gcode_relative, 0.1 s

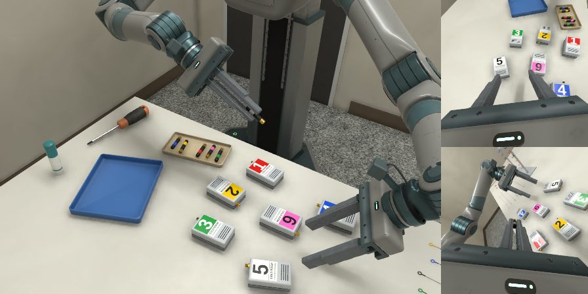R 563 346 203, -7 89 -46, 52 -36 -77, 8. L 678 580 76, 29 -61 -74, -89 -46 3, 75. Camera 1136 744 702, -58 -49 -65, -65 76 0

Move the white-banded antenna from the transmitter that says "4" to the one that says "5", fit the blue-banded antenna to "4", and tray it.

T1 G91 G1 X0.0 Y-0.4 Z0.1 A0.0 B0.0 C0.0 S0.4
T2 G91 G1 X10.3 Y-1.2 Z-0.4 A0.7 B-0.1 C0.9 S75.1
